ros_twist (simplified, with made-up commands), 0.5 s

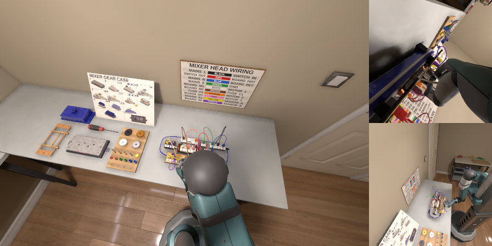R 7 479 120, 45 88 -14, -89 44 -10, 0, tips 18 42 107, 19 51 109, 6 45 62. Base. Head 82 58. Camera -50 236 856, 7 53 -85, 99 -14 0

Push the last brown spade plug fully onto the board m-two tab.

twist: {linear: {x: 0.000, y: -0.001, z: 0.027}, angular: {x: 0.00, y: 0.00, z: 0.00}}
gripper: {position: 0.000}
thumb: {thumb_x: 0.000, thumb_y: 0.000, thumb_z: 0.000}
index: {index_x: 0.000, index_y: 0.001, index_z: -0.002}
middle: {middle_x: 0.000, middle_y: 0.000, middle_z: 0.000}
cmd_vel: {linear: {x: 0.000, y: 0.000}, angular: {z: 0.000}}
head: {pan: 0.00, tilt: 0.00}
